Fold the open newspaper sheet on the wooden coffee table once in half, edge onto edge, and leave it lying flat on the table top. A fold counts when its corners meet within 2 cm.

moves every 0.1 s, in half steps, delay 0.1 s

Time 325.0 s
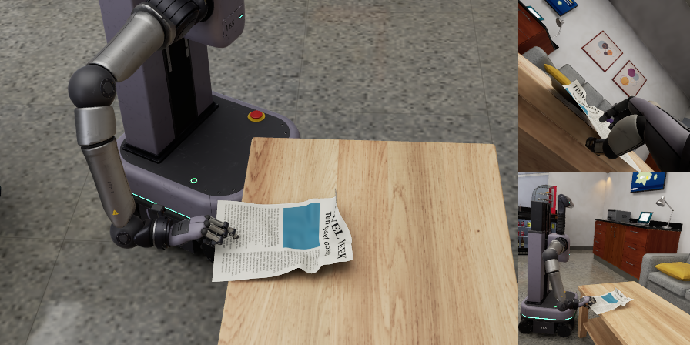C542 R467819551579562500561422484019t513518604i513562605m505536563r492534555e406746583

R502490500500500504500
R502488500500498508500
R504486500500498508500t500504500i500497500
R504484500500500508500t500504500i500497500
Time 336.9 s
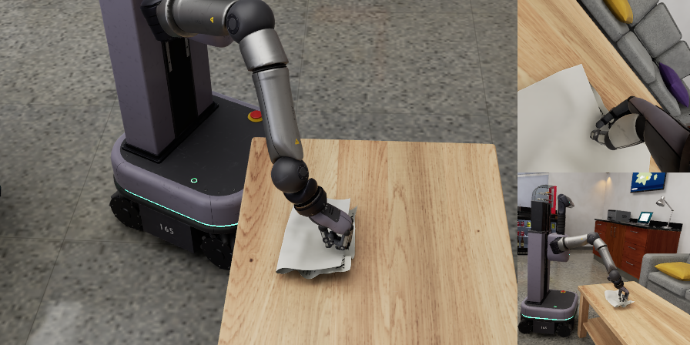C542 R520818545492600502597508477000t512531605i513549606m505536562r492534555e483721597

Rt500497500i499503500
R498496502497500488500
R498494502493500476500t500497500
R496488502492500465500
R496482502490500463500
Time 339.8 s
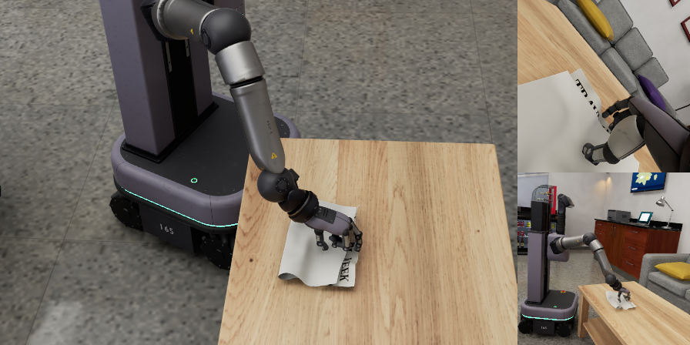C542 R524817543519598495595481477035t513507603i513573604m505536562r492534555e470721588

R504498498497500486500t500510501i500489501m500500498r500500498
R506500498t500502502i500496501m500501500r499500500
R506500498t500503501m500500501r500500501
R506500500i500498500m500500501r500500501
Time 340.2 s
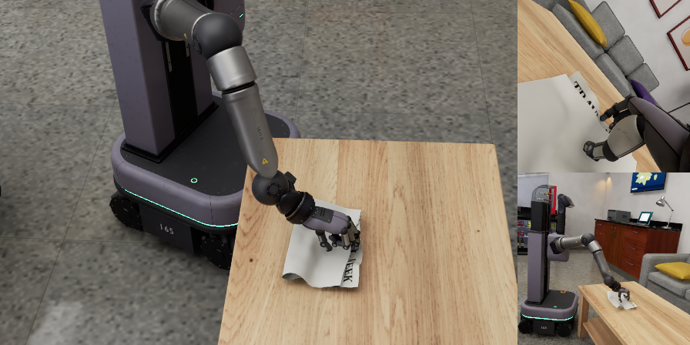C542 R525816542524597494594475478028t513511604i513566606m505537562r491534555e468722587

R504502500500500502500t500506500i500492499m500500499r500500499
R504502500502500506500t500501500i500498500m501500500r500499500
R502502500502500508500t500501500i499503500m500500501r500500501
Rm500500501r500500501
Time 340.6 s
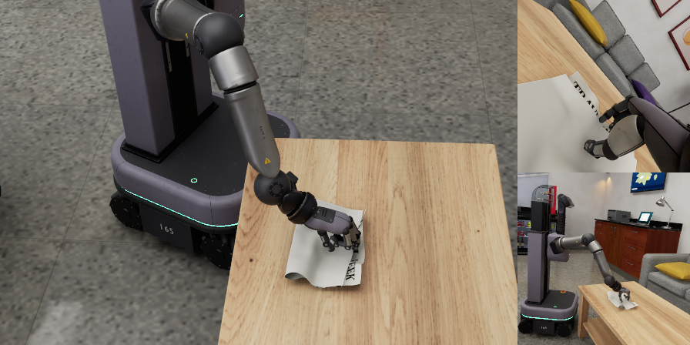C542 R525817542522597495595477477024t512514604i513563605m506536562r492533555e470722587

R500500500500500504500i500503500
Rt500499500
hold
Rt500498500
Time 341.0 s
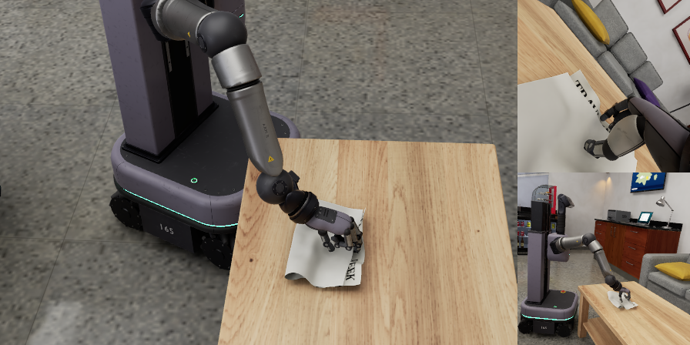C542 R525817542520598495595479477025t513514604i513566605m505537563r492534556e470722588

hold
R502500502500500502500t500495500i500502500
R504500500502500502500t500495500
R506502500504500508500t500495500i500502500
R506502498505500516500t500495500
R506504500507500524500
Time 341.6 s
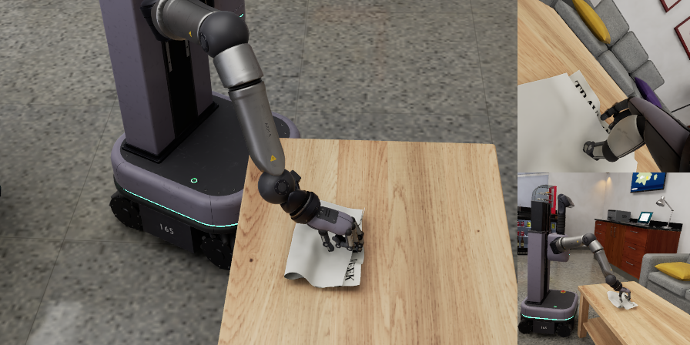C542 R526817542518598496596482477029t513511604i513568605m505537563r492534556e473722589

R506506500506500530500
R506506500506500532500
R506504500506500530500
R504502500506500528500t501499501
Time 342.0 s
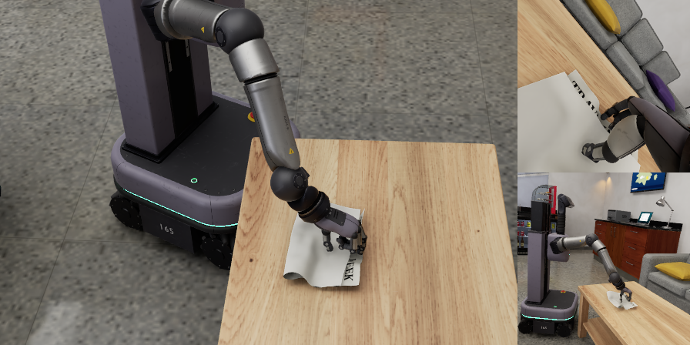C542 R526818542501600500597499477031t512508604i513568605m505537563r492534556e482724594

R504498500505500522500t501500501
R502500500503500518500
Rt500504500i500496500r500500499
Rt500508499i500492499m500500498r500500498
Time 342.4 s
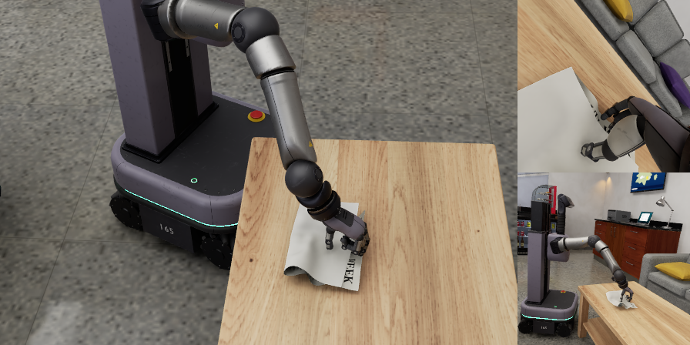C542 R526817542489599503597511477032t513508605i513568605m505537563r492534556e486726598

Rt500512499i501488499m500500497r500500497
R498504502t500510499i501489499
Rm500500497r500500498
Rm500500497r500500498
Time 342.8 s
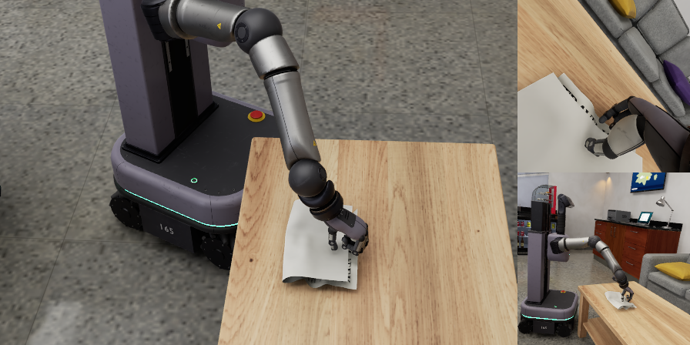C542 R526818542487599503597513477015t513519604i513557604m505537560r492534553e487727598

Rr500500498
Rm500500498r500501498
Ri500500501r500501499
Rm500500501r500500501
Rt500499500m500500502
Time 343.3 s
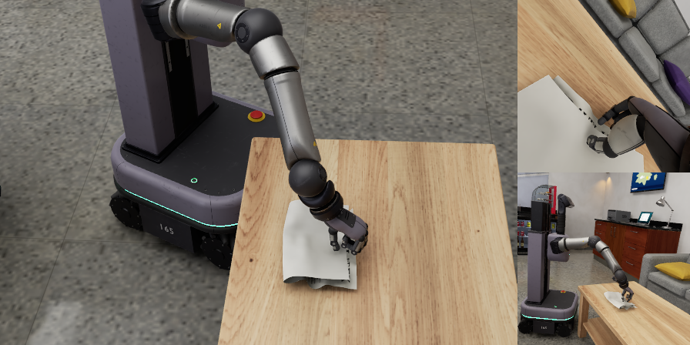C542 R526818542487599503597513477013t513521604i513555605m505537557r492534551e487727598

R496502502500500494500i499502500r500500502
R492502504499500488500t499497500i499505500m500499503r500500503
R490504503497502482500t499496501i499507501m500500504r500500503
R492504502495502480500r500500503
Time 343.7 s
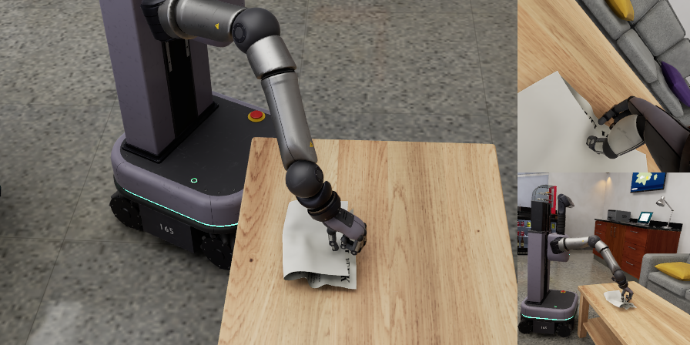C542 R526818542493600502597508477015t513519604i513557605m505536560r492534554e484725596

R496504502i500506501
Rt500497500i499506500
R500502502498500496500i499507500
hold
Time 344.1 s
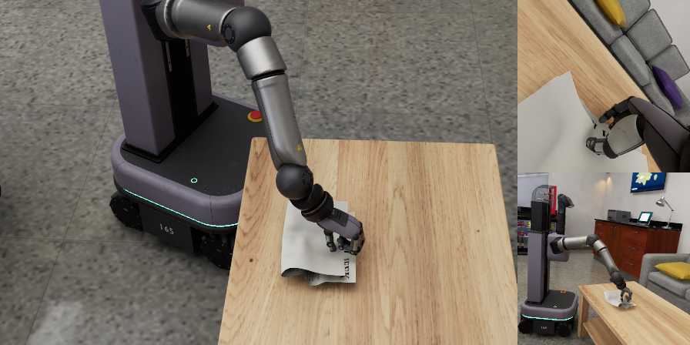C542 R525818542499600501597501476019t512518604i512562605m505536562r492534556e481724595

Rt501497500
Rt501497500i500499500
Rt501502500i501497500
Rt501507499i501493499m500500499r500500498
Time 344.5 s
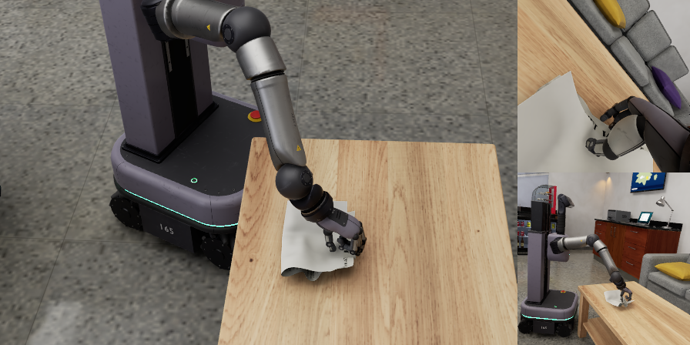C542 R525818542499600500597501477021t512517604i512564605m505536562r492534556e481724594

Rt501512498i501489498m500500497
R502502500i501490498r500500497
R506502498t501509499i501491499m500500497
R510500499t501507499i501495499m500500497r500500498
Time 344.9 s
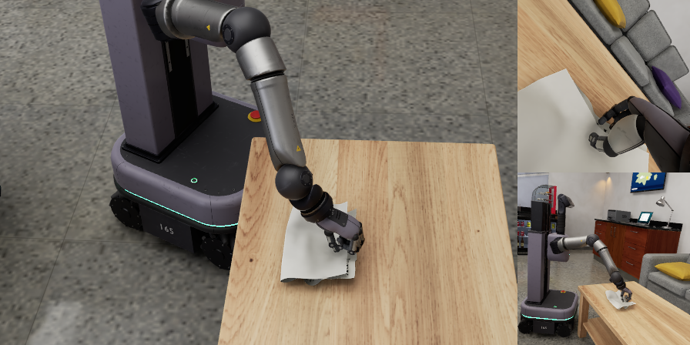C542 R526818542499600500597501476006t513527603i514554603m505537559r492534553e481724594

R510500499t500506499i500495499r500500498
R510500499t500506499i500495499m500500497r500500498
R508500498t500505499r500500498
Rt500505499i500496500m500500498r500500498
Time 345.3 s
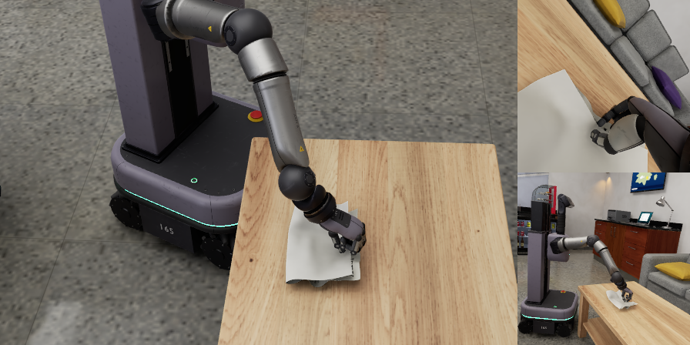C542 R527819542499600500597501476000t513531602i514551603m506537555r492534550e482725595

R504500500m500500498r500501498
Rt500502500i500499500m500501498r500501498
Rt500500501m500501499
Rt500499501i500502501m500501501
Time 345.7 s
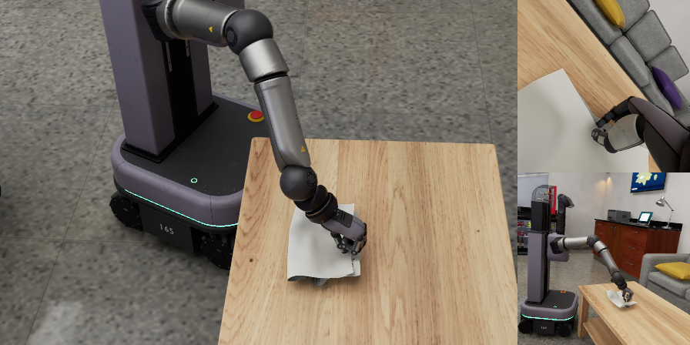C542 R528819542499600500597501476000t513532603i513549603m506537553r492535548e482725595

Rt500498501m500500503r500500501
Ri500503501m500499503r500500503
Rt500497501m500499503r500499503
Ri499503501m500500503r500499503
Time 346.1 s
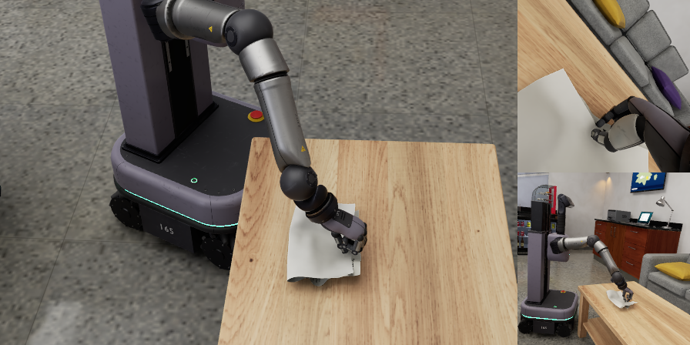C542 R528818542499600500597501476000t513532603i514550604m506537556r492535550e482725595

Rm500500503r500499502
Rr500500502
Rm500500502
Rr500500501
R498500502503498510500t500494501i500505501r500500501
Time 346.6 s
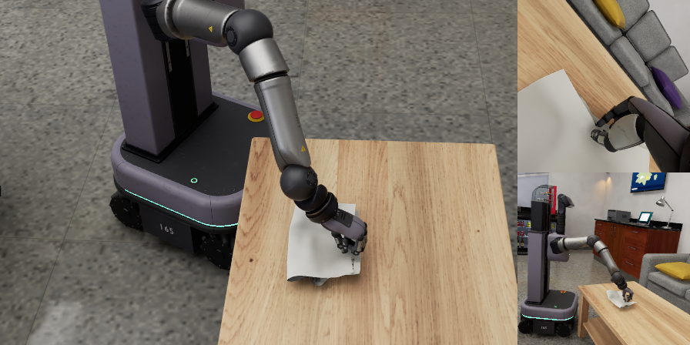C542 R528818542500600500597501476000t513531603i513551604m506537560r492534553e482725595

R496500502507498524500t500487501i500511501m499500502r500500502
R496500502506498530500t500482501i500515501
R496500504506500528500t500483501i499515501m500500502
R494500504t500487500i499515501m500500501
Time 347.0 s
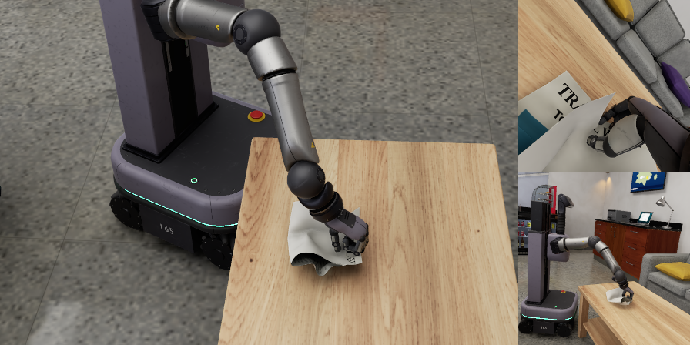C542 R527818542487599503596514478020t513515605i514558605m505536562r492534555e487728598

R492502504502500508500t500495500i499515501
R492504504500500500500i499514500
R492506504498500496500t500501500i499513500
R492506504i499512500e485488489
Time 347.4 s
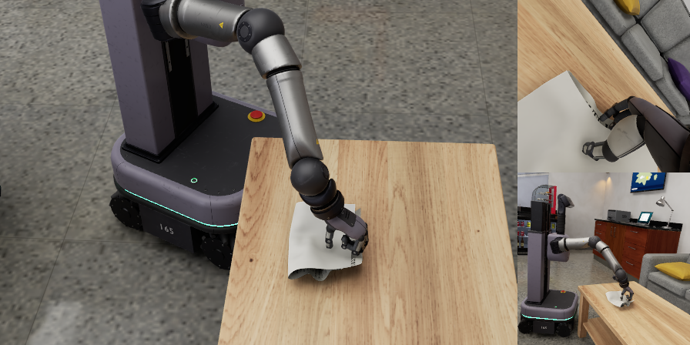C542 R525817542485599504596516478028t513510605i513566605m505536562r492534555e487727599

R490506503498500496500i499511500e485488489
R490506503500500496500
hold
R496506502500500498500i499506500
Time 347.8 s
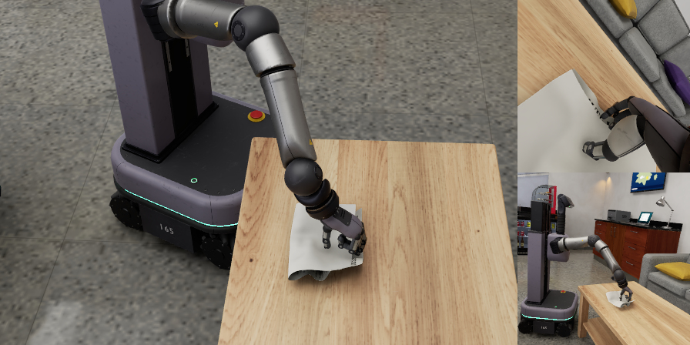C542 R524817542488599503597513478030t513511605i512571605m505536562r492534555e485725597

Rt500504500i500499500
Rt501511499i501489500m500500498r500500499
Rt501519497i502480498m500500497r500500498
Rt501519496i502478497
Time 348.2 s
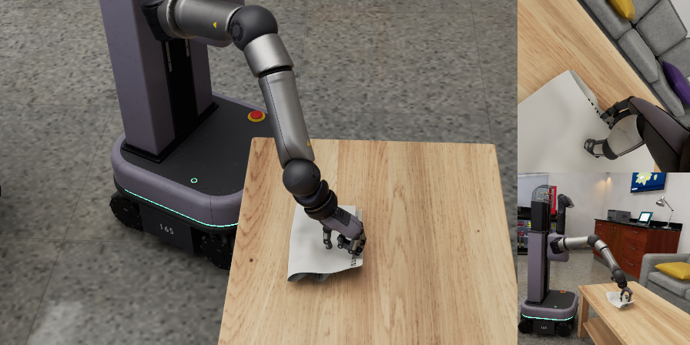C542 R524818542489599503597512478017t513521604i513563605m505537561r492534554e485725597

Rt500512497i501486497m500500497r500500498
Rt500503500i500496500m500500497r500500498
Ri500501501r500500498
Rt499497502i499503502m500500497r500500498
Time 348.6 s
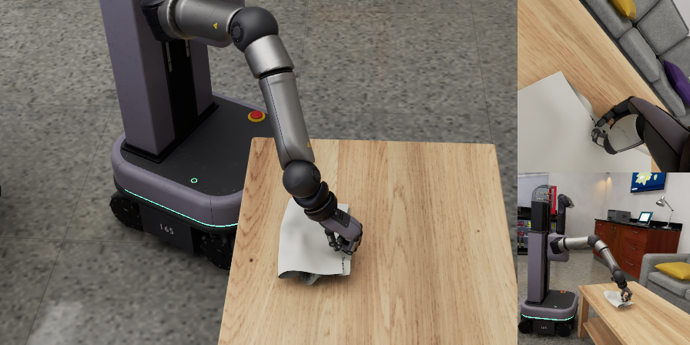C542 R524818542488599503597512478000t514531602i514550603m505537557r492534551e485725597

Rr500500498
Rm500501499r500501498
Rm500500501r500501500
Rm500500502r500500501
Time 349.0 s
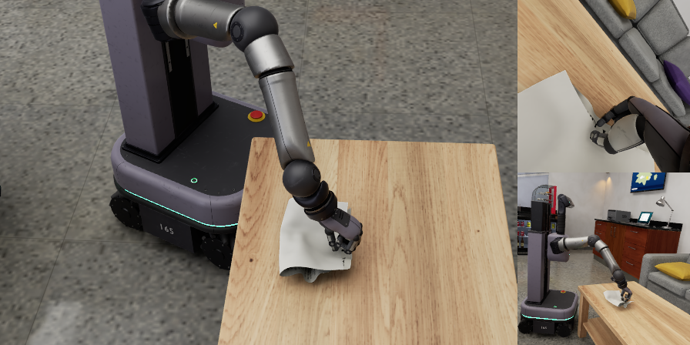C542 R524818542488599503597512478003t513529603i513551604m505537556r492535550e485725597

Rt500499501i499503501m500500503r500499502
Rm500500503r500499502
Rm500500503r500500502
Rr500500502
hold
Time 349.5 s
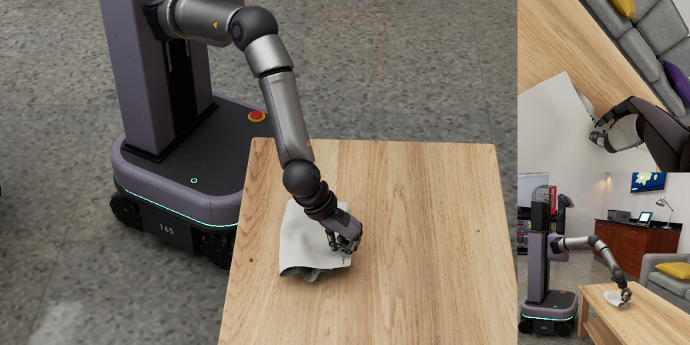C542 R524818542488599503597512478004t513528604i513552605m505536559r492534552e485725597

Ri500502501m500500501
Rm500500501r500500501
hold
Rt500501500m500500501
R498500502498500498500t500504499i500499499
R496500502497500486500t500505499i500497499m500500499r500500499
R494500502494502472500m500500498r500500498
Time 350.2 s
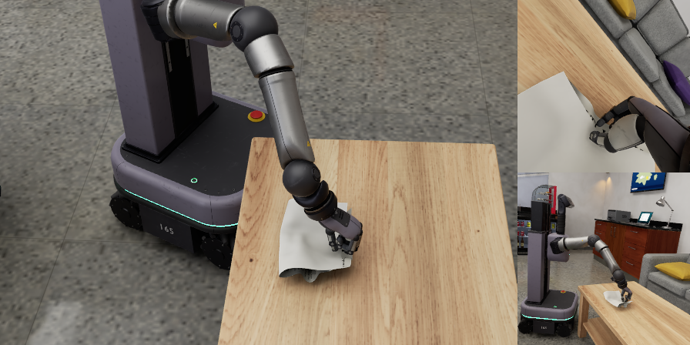C542 R524818542489599503597511478002t513530604i513551604m505536561r492534554e484724596

R492498504490502461500t501506498i501495499m500500497
R492496504489500455500t501504499m500500497r500500498
R494494506489500453500t500493502i499504502m500500502r500499503
R494494504489500457500t499489503i499505502m500500502
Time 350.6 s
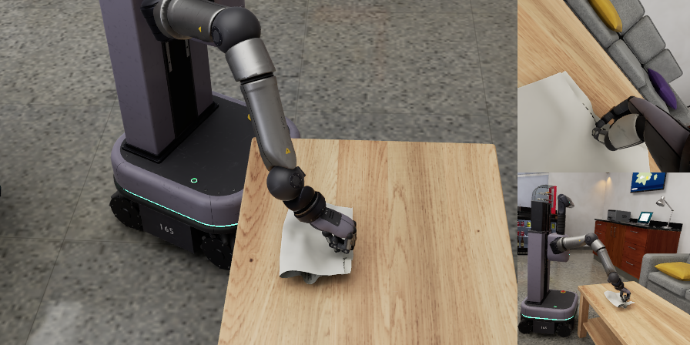C542 R523818543510599498597490477000t513535603i514547604m505536557r492534552e471721588

R496494502492500471500t499488502
Rm500500502
Rt500493501
Rm500500502
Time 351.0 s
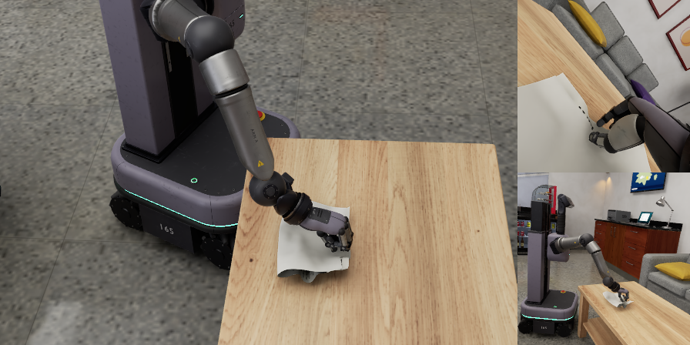C542 R523817543526596494594474477006t512525604i513552606m505536561r492533555e464722585

hold
R500498500
Rt500497500
Rt500498500
R500500502t500499500
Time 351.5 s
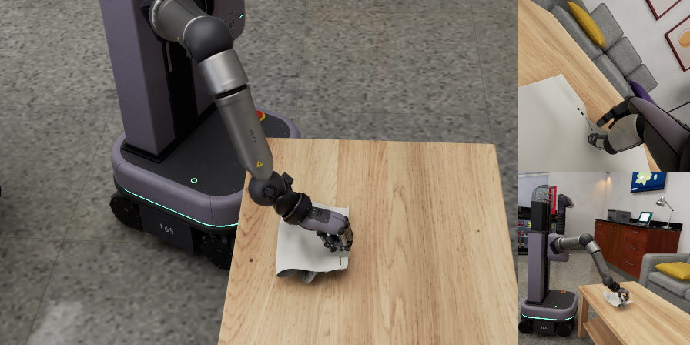C542 R523817542526596494594474478008t513523605i513552606m505536562r492533555e464722585

hold
R500500502500500498500t500503500i500496500
R494500504497500488500t500505500i500495500
R490498503493500478500t500506500
R486498503493500476500t500505500
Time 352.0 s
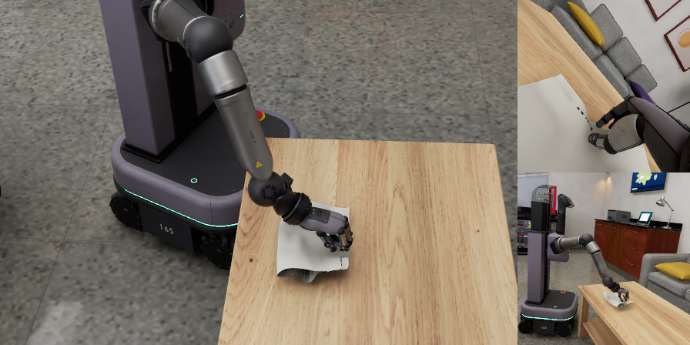C542 R523817543529596493593470478003t512527605i513548606m505536562r492533555e462723583

R488498503495502482500t500502499i500496499
R492500504498514492500t500506498i501492498m500500499r500501499
R494500504500530500500t500502500i500501500m500500501r500501500
R496500504500542502500i500503501r500500501
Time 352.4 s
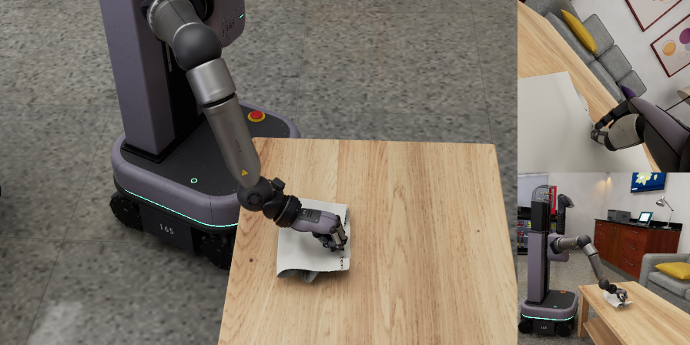C542 R521817543537592490589461475000t513532604i514543605m505536562r492534555e458723582

R496500504500548502500m500500501
R498500502500548502500
R498500502500550502500
R498500500500550500500t500499500
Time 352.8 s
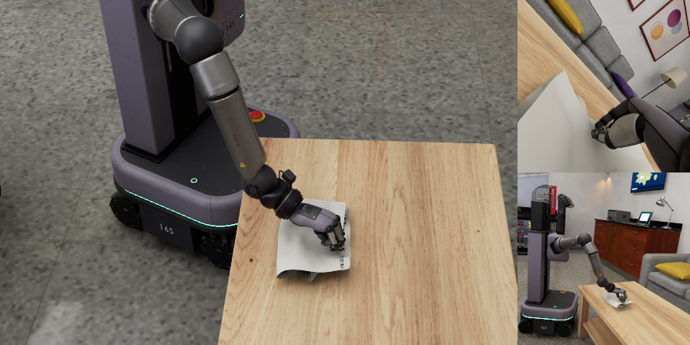C542 R521817543533593481580462453000t513533604i514547606m505536563r492534556e463720585

R498498500500552500500
R498500500500552500500
R500498502500552500500
R500498502500550500500
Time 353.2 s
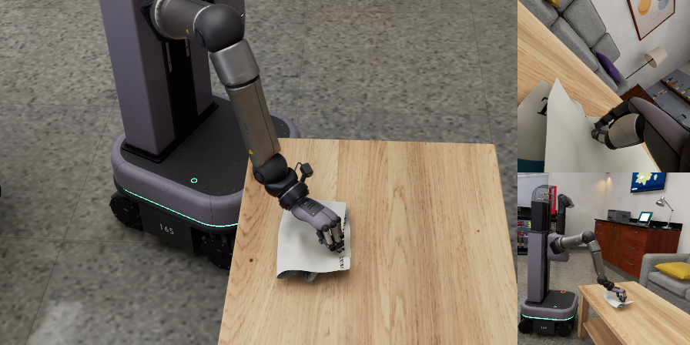C542 R521817543526593473563462432000t513532604i514547606m505536563r492534556e473718591

R500498502500550500500
R500498500500550500500
R500498500500552500500
R500498500498552500500
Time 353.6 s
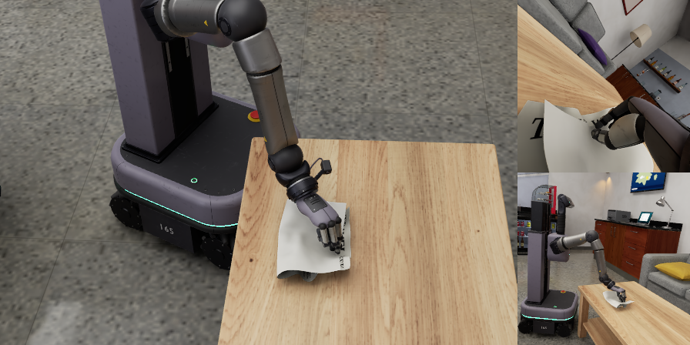C542 R520817542517593467542463417000t512532604i514547606m505536563r492534556e483718599

R500498502498552500500
R500498502500550500500
R500498502500550500500
R500498502500550500500
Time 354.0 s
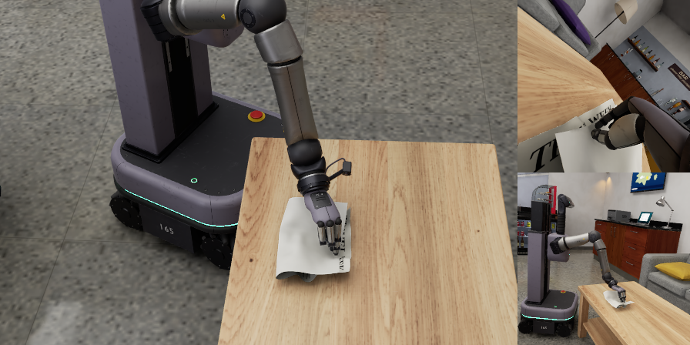C542 R520817542506593463514462408000t512532604i514547606m505536563r492534556e491720607

R500498502500550500500
R500500502500552500500
R500500502500552500500
R500500504500552500500
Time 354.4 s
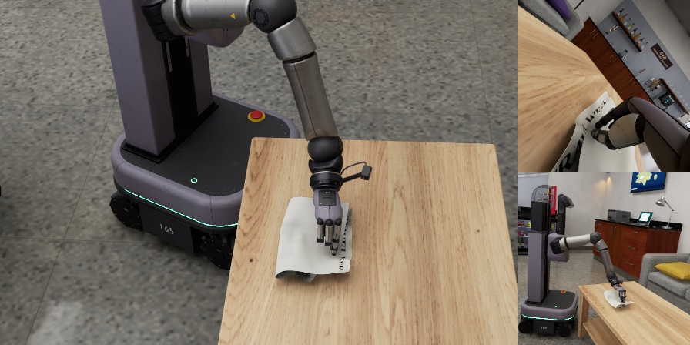C542 R520817542497592462491462408000t512532604i514547606m505536563r492534556e494723609

R498498502502550500500
R498500504502550500500
R498500502502550500500
R498500502500550500500
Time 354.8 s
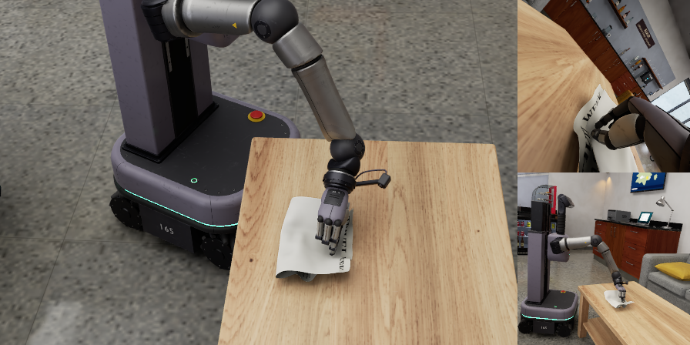C542 R520817542486593465465462414000t512532604i514547606m505536563r492534556e494729607

R500498502500548500500
R500498502500536500500
hold
hold
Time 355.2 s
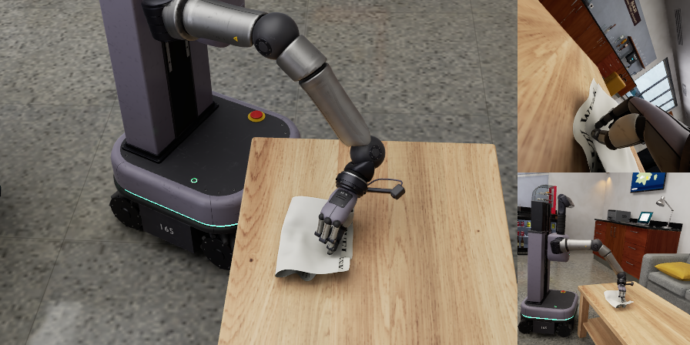C542 R519817542478593470444463426000t513532604i514547606m505536563r492534556e495736605

hold
hold
R500498500511500491500
R498498498521500481500
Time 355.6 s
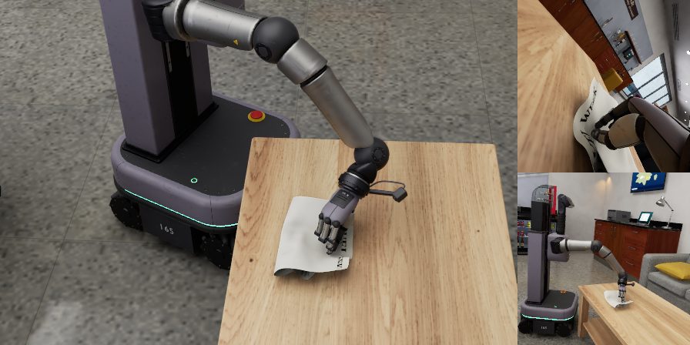C542 R519817542478593471443464426000t513532604i514547606m505536563r492534556e494736605

R496498498531500476500t500500501
R496500496536500472500
R496500498536500472500
R496500496536500472500t500499500
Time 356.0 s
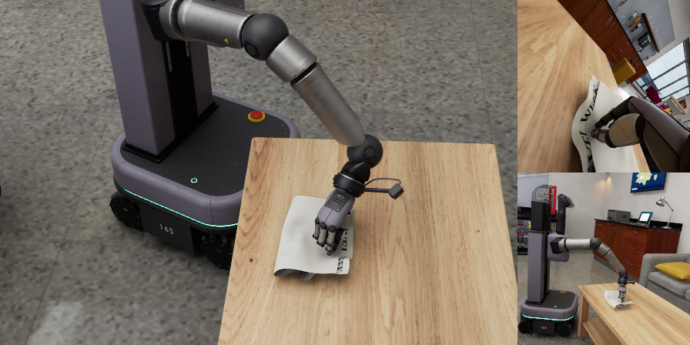C542 R519818542492599489440487421000t513533605i514547606m505536563r492534556e488730598

R494496496536500472500
R494494496538500472500
R494494496538498470500i499500499
R494494496538494472500
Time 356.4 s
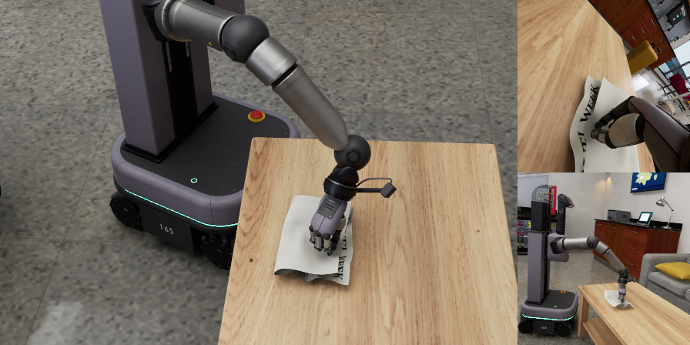C542 R519817542508599510440513421000t512532605i514546606m505536563r492534556e478727591

R496496496529482478500
R496496496521470485500
R498496498513460491500
R498496500508456494500i500500501
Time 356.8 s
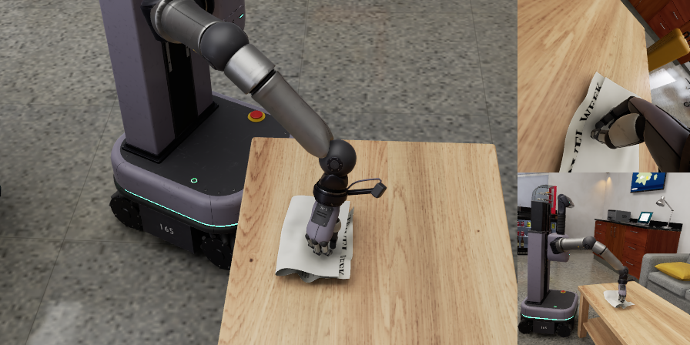C542 R518817542515595526453530417000t512532605i514547605m505536563r492534556e470726586

R500498500504454498500e478494493
R500498500502452500500
R500498500500454500500
R500498502500454500500
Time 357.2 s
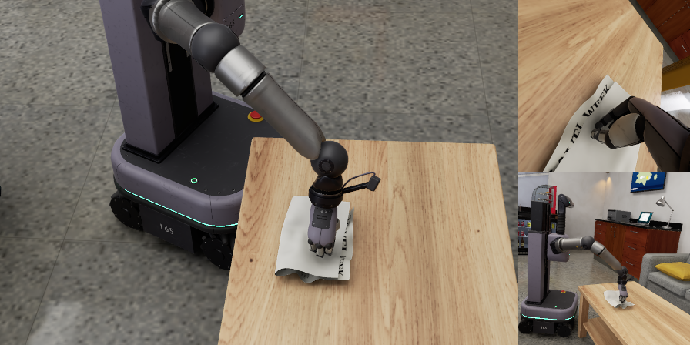C542 R518817542508595531477532408000t512532605i514546606m505536563r492534556e466726584

R500498502500454500500
R500498502500454500500
R500498500500454500500
R498498500500454500500
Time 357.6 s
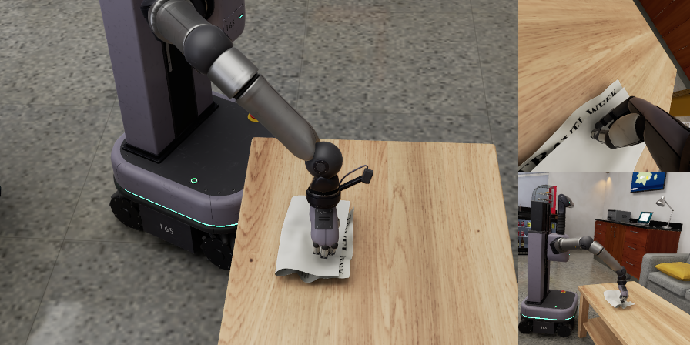C542 R518817542499595532501532405000t512532605i514546606m505536563r492534556e463726583

R500498500500454500500
R500498502500454500500
R500498502500454500500
R500498502500454500500
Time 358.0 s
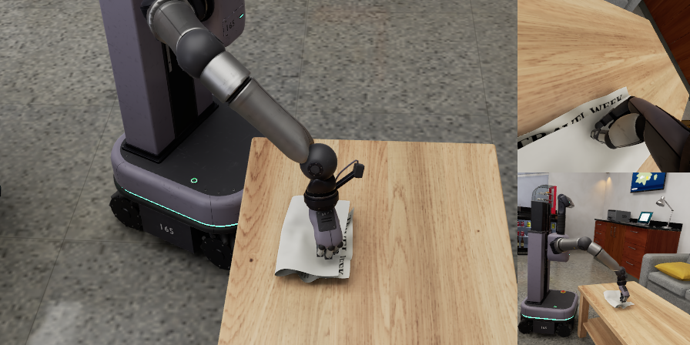C542 R518817542491595531526532409000t512532605i514546606m505536563r492534556e459727581

R500498502500454500500
R500498500498454500500
R500498500498454498500
R500498502496454496500
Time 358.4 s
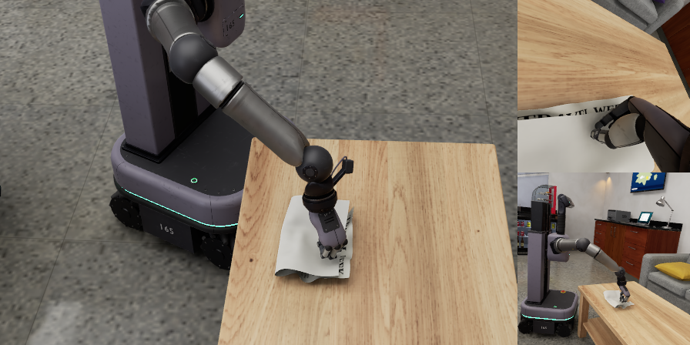C542 R518817542483595527549532419000t512532605i514546606m505536563r492534556e456729580

R498500504492454494500e476504493
R498498504488454491500
R498498502487454487500
R496498502487454485500
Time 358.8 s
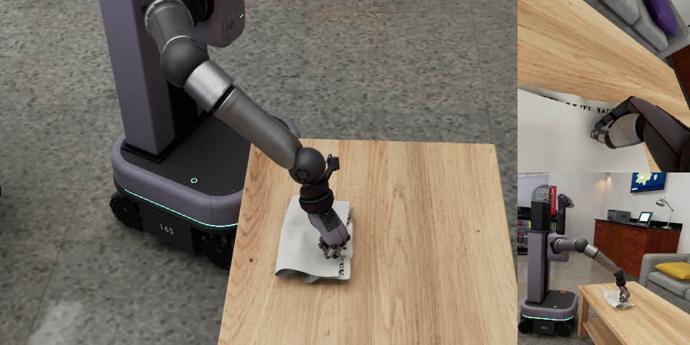C542 R517817542482597516572524435000t512532605i514546606m505536563r492534556e452730579

R496498502487454483500
R496498502485456483500
R496500502481468475500
R494500502478484469500
